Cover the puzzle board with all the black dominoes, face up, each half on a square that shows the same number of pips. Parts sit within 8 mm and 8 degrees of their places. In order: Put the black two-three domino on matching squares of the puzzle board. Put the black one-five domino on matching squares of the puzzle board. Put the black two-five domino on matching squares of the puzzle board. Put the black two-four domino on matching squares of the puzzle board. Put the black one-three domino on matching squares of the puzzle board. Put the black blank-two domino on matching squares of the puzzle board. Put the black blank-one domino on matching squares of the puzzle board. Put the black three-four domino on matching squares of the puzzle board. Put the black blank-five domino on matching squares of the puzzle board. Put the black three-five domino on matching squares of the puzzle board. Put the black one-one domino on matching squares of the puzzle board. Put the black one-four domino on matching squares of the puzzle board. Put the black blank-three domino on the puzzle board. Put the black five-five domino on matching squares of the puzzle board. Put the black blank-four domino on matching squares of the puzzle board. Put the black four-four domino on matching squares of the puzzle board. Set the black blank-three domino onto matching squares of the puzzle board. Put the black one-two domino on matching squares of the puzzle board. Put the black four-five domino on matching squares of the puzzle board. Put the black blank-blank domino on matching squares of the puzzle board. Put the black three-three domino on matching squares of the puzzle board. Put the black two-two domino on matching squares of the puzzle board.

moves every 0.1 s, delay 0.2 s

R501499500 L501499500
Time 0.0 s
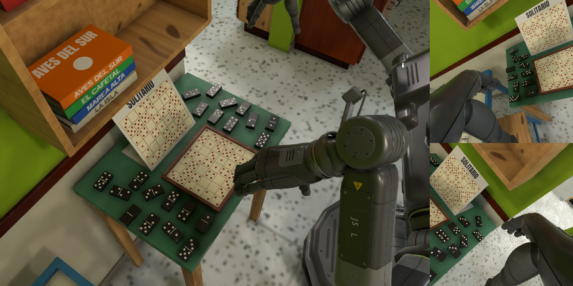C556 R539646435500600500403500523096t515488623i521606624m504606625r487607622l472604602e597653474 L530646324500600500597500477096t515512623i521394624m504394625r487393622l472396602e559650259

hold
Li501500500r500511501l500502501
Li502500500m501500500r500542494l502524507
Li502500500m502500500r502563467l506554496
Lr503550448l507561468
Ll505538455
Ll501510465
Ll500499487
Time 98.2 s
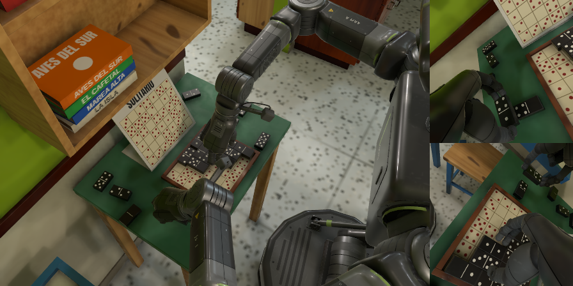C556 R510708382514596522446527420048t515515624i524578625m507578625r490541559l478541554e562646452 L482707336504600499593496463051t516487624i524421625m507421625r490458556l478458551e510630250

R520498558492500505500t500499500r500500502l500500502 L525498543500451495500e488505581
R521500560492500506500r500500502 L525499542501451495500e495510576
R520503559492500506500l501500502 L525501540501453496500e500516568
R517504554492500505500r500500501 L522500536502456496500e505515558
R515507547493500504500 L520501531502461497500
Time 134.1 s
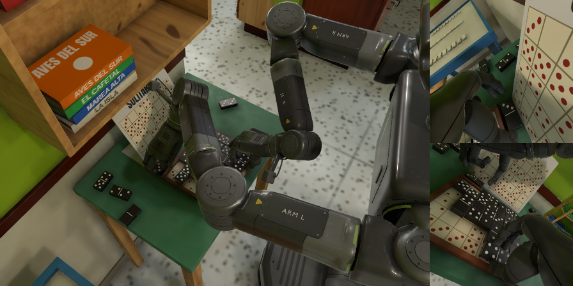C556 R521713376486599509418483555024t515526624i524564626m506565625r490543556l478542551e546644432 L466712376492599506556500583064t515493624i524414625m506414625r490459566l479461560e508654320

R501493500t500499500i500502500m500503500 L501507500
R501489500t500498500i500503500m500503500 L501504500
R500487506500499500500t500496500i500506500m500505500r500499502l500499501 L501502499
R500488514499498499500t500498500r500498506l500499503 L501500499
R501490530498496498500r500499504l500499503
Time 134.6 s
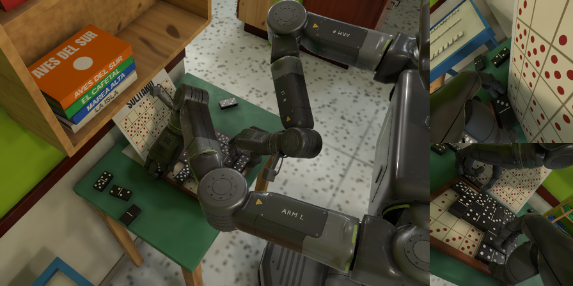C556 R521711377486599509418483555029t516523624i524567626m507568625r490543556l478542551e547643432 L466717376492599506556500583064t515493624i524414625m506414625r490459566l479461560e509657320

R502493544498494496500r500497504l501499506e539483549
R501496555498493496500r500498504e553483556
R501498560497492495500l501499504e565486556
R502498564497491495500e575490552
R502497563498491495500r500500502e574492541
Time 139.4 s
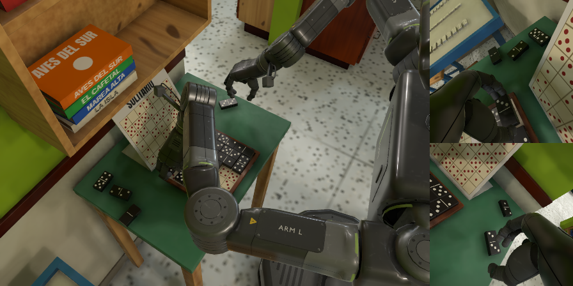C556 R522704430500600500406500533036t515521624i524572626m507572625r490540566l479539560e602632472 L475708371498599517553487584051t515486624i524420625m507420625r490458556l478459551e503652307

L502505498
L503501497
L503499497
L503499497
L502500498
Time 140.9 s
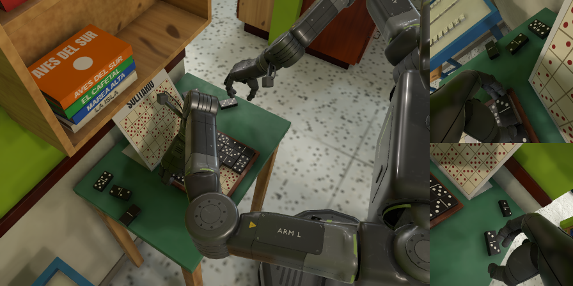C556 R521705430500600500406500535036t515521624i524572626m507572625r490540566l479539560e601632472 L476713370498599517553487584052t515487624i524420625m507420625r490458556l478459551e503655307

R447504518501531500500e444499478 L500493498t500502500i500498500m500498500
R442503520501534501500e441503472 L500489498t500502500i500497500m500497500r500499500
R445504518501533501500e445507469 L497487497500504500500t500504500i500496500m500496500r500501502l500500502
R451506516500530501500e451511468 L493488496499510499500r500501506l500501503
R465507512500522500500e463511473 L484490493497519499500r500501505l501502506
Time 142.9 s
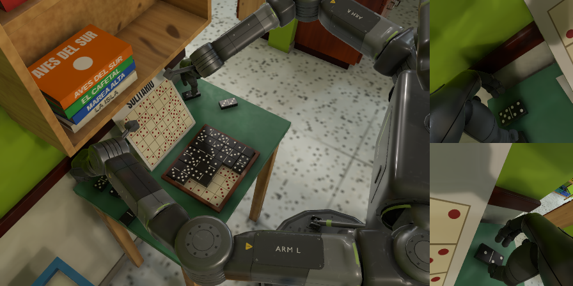C556 R482711443500600500458500591036t515521624i524572626m507572625r490540566l479539560e562636451 L426711362501600499589499455063t515493625i524414625m507416625r490460566l479460559e501652294

Lm499496500
hold
R501499500
Lm500496500
R501499501 Lm500495500
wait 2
Lm500495499
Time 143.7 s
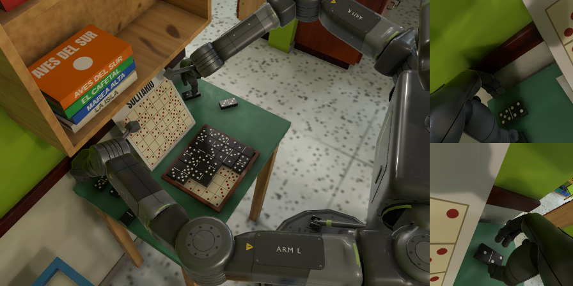C556 R482711444500600500458500591036t515521624i524572626m507572625r490540566l479539560e562636452 L426711362500600500589500455063t515493625i524414625m506415626r490460566l479460559e501652294

hold
L507490496
L518473488501500499500
L528460481m500499500e498476458
L532455478m500503500e500473458
L527465483
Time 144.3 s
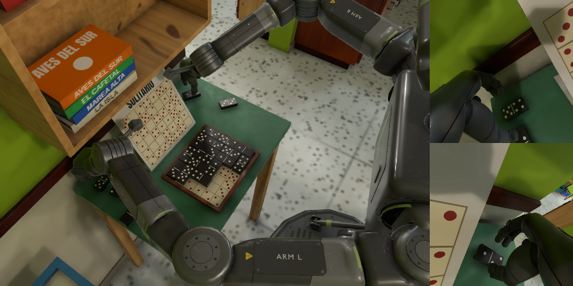C556 R482711444500600500458500591036t515521624i524572626m507572625r490540566l479539560e562636452 L430705360500600500589500455066t515493625i524414625m506410625r490460566l479460559e500650288

L515482491
hold
hold
hold
R501498499
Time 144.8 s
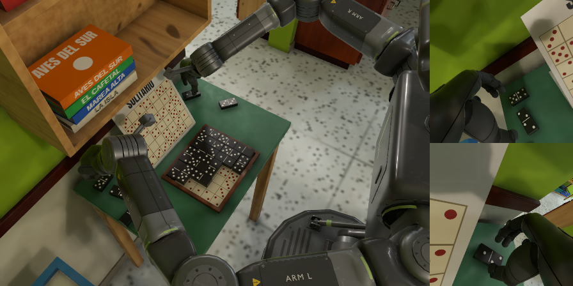C556 R482711444500600500458500591036t515521624i524572626m507572625r490540566l479539560e562636452 L438694354500600501589500455065t515493625i524414625m506413625r490460566l479460559e501642275

hold
L502498500
L502498501
hold
L501498500
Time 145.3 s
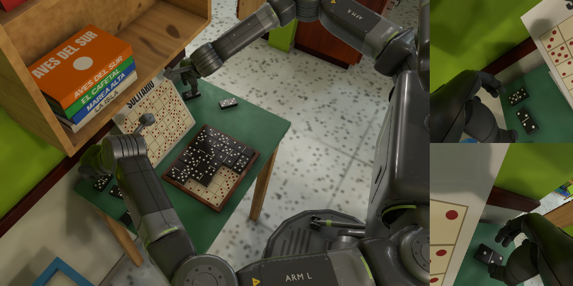C556 R482711444500600500458500591036t515521624i524572626m507572625r490540566l479539560e562636452 L438694354501600501589500455065t515493625i524414625m506413625r490460566l479460559e501642275

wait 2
R501501498
R500504497
R500507498
R500507499
R501508500
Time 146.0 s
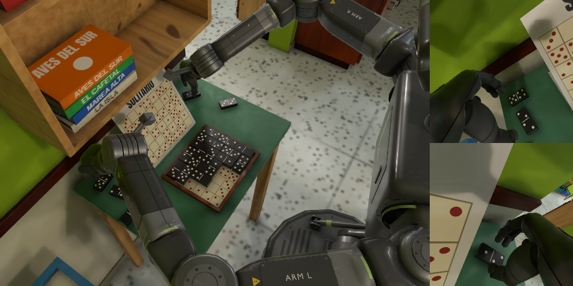C556 R482712443500600500458500591036t515521624i524572626m507572625r490540566l479539560e561636451 L438693355501600501589500455065t515493625i524414625m506413625r490460566l479460559e501641275

R501508500
R501506500
R501503500
R501501500
hold
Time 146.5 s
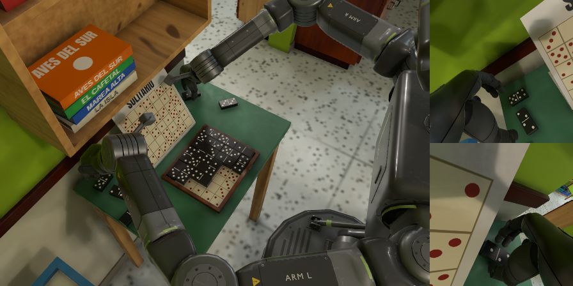C556 R482716443500600500458500591036t515521624i524572626m507572625r490540566l479539560e561639451 L438693355501600501589500455065t515493625i524414625m506413625r490460566l479460559e501641275

hold
hold
Rt500505500i500494500m500495500 L499501501t500495500i500506500m500505501
L496505503t500490500i500511500m500511501
Rt499505500i500493500m500495500 L492512506t500489500i500512500m500512500
Rt499505500i500493500m500495500 L488518509t500490500i500505500m500506500
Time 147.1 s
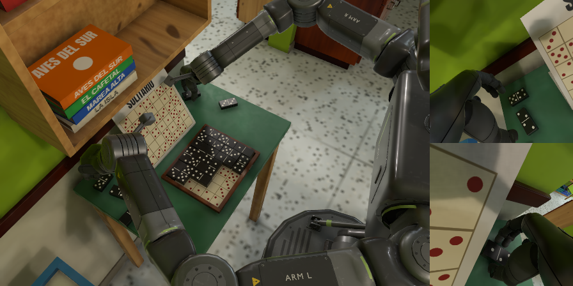C556 R482717443500600500458500591034t516522624i524571626m507571625r490540566l479539560e561639451 L438694355501600501589500455062t515492625i524415625m506414625r490460566l479460559e501642275

Rt499500500i500498500m500495500 L484523511t500497500i500504500m500505500
Rt500503499i499497499m500499499 L482524512t500497500
Rt501510497i499495498m500498498r500500498l500500498 L483524511t500498499i499503499m500503499
R501497499t502516496i499493498m499496498r500500497 L486520510t500499500i499500500m500501500
R501490499t502516496i499492498m499494498r500500497l501500497 L490514507t500499500
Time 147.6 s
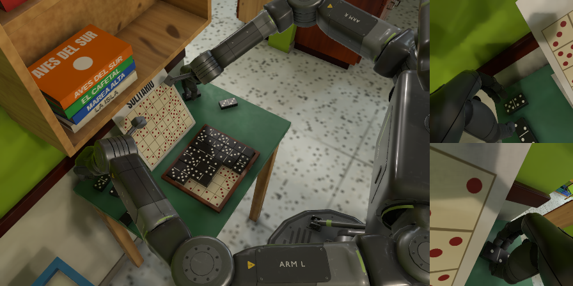C556 R482717443500600500458500591026t514524625i524565626m507565626r490540566l479539560e561639451 L431703359501600500589499455039t515480625i524427625m506427626r490460566l479460559e500647285

R502482499500499500500r500500497 L494509504i500499500
R506478494499496500500r500500497l501501497
R512479486499490499500r500500497
R520484473498480499500r500500497l500500498e516485512
R527488461498471498500i499491497r500500497l500500498 L501499499
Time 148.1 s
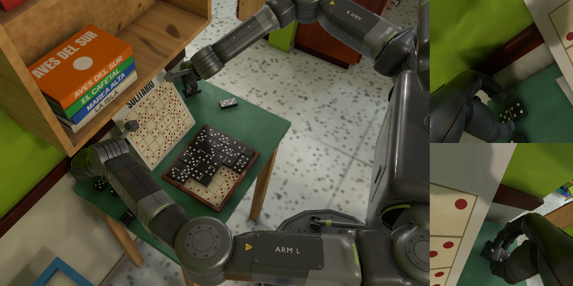C556 R483711442500600500456500590024t515527624i524565626m506566625r490540562l479540556e562636452 L426711363501600500589499455036t515479624i523428625m506428626r490460566l479460559e501652294

R530494450497464497500
R529497444497460497500r500501498l500501498
R524499441497458496500e507495504
R518499441498457496500e498493497
R511499440498457496500r499501499l500501499
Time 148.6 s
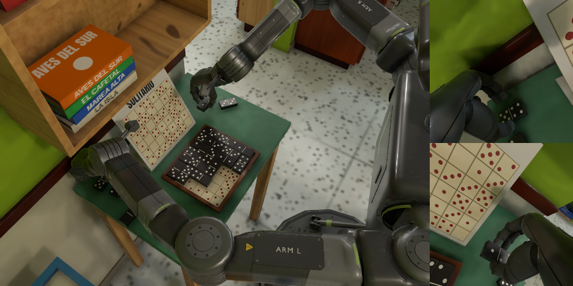C556 R496707422505600497418505557023t515527624i524564626m506565625r491540558l479540553e571631459 L426711363501600500589500455036t515479624i523428625m506428626r490460566l479460559e501652294

R505500439499457495500
R498499439500457495500
R492499439500457496500r500502499e468497471
R486499438500457496500e464502465
R481499439501459496500e462509459
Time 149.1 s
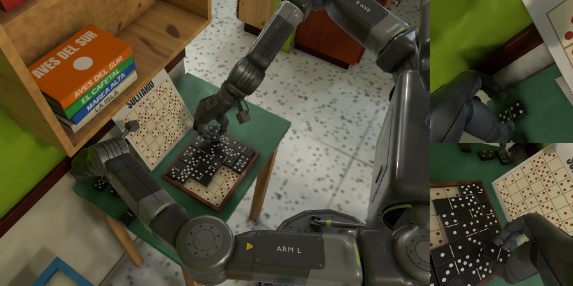C556 R501707392513599503402514485023t515527624i524564626m506565625r490542556l478542551e565629454 L426711363501600500589500455036t515479624i523428625m506428626r490460566l479460559e501652294

R478499443502462497500e464518457
R477498450502465498500e468521456
R482499464501474499500e477518464
R488499477500484500500e486512475
R495499490500492500500
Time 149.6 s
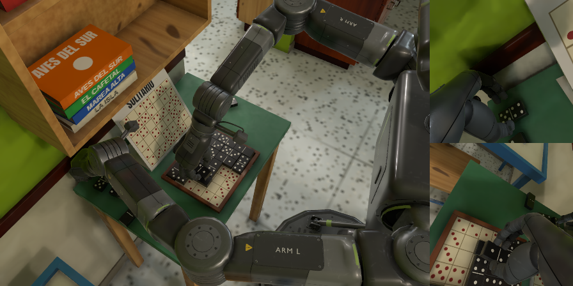C556 R492707364514598516436521426023t515527624i524564626m506565625r490543556l478542551e547634433 L426711363501600501589500455036t515479624i523428625m506428626r490460566l479460559e501652294

hold
R500499501500500501500
hold
hold
R503505500500503500500 L501504500
